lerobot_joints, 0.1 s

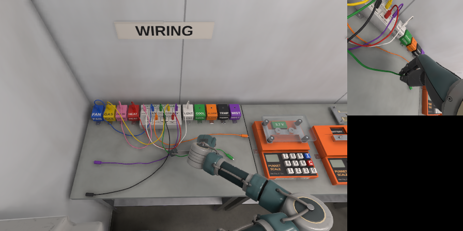R joints 84 76 -107 124 33 -71 69, 464 -331 77, -5 -28 -96, 99 -17 0, 0, tips 17 41 125, 25 50 126, 6 44 124, -10 43 56, -22 42 51. Torso joints 687. Base. Camera 114 -176 910, 54 -2 -84, -2 -100 1
{"j1.pos": 84.4, "j2.pos": 76.3, "j3.pos": -107.2, "j4.pos": 124.3, "j5.pos": 33.1, "j6.pos": -70.6, "j7.pos": 68.9, "grip.pos": 0, "thumb_x.pos": 16.6, "thumb_y.pos": 40.8, "thumb_z.pos": 124.9, "index_x.pos": 25.3, "index_y.pos": 50.5, "index_z.pos": 125.7, "middle_x.pos": 6.0, "middle_y.pos": 44.5, "middle_z.pos": 123.8, "ring_x.pos": -10.2, "ring_y.pos": 43.0, "ring_z.pos": 56.1, "little_x.pos": -21.9, "little_y.pos": 41.8, "little_z.pos": 51.0, "t1.pos": 687.2, "forward.pos": 0.0, "left.pos": 0.0, "turn_left.pos": 0.0}

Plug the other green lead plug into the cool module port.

{"j1.pos": 81.3, "j2.pos": 72.7, "j3.pos": -107.8, "j4.pos": 123.1, "j5.pos": 30.0, "j6.pos": -71.0, "j7.pos": 73.1, "grip.pos": 0, "thumb_x.pos": 16.8, "thumb_y.pos": 57.0, "thumb_z.pos": 118.7, "index_x.pos": 21.8, "index_y.pos": 41.4, "index_z.pos": 122.1, "middle_x.pos": 5.3, "middle_y.pos": 40.0, "middle_z.pos": 121.1, "ring_x.pos": -10.7, "ring_y.pos": 42.6, "ring_z.pos": 55.6, "little_x.pos": -21.6, "little_y.pos": 41.8, "little_z.pos": 51.0, "t1.pos": 687.2, "forward.pos": 0.0, "left.pos": 0.0, "turn_left.pos": 0.0}
